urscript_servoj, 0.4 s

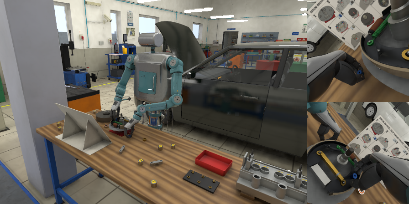R joints 22 17 -46 104 3 -75 38, 441 -68 97, 0 0 -100, 98 20 0, 27, tips 15 26 124, 24 68 125, 6 68 125. L joints 24 20 -43 83 11 -54 31, 491 134 20, 0 0 -100, -98 21 1, 7, tips 15 -36 124, 24 -58 125, 7 -58 125. Torso joints 419. Base. Camera 1418 1070 715, -75 -58 -31, -61 79 1
servoj([0.3889, 0.2928, -0.8083, 1.8191, 0.0604, -1.3108, 0.6693]) # right
rq_move(183) # right
set_thumb([0.015, 0.026, 0.124]) # right
set_index([0.024, 0.068, 0.125]) # right
set_middle([0.006, 0.068, 0.125]) # right
servoj([0.4192, 0.3436, -0.7433, 1.4545, 0.1837, -0.9449, 0.5344]) # left
rq_move(236) # left
set_thumb([0.015, -0.036, 0.124]) # left
set_index([0.024, -0.058, 0.125]) # left
set_middle([0.007, -0.058, 0.125]) # left
set_torso([0.419])
set_base([0.000, 0.000, 0.0000])

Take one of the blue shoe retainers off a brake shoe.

servoj([0.3831, 0.2912, -0.8105, 1.8028, 0.0540, -1.2899, 0.6714]) # right
rq_move(222) # right
set_thumb([0.015, 0.033, 0.124]) # right
set_index([0.024, 0.059, 0.125]) # right
set_middle([0.006, 0.059, 0.125]) # right
servoj([0.4124, 0.3392, -0.7437, 1.4412, 0.1692, -0.9209, 0.5387]) # left
rq_move(221) # left
set_thumb([0.015, -0.032, 0.124]) # left
set_index([0.024, -0.061, 0.126]) # left
set_middle([0.007, -0.060, 0.125]) # left
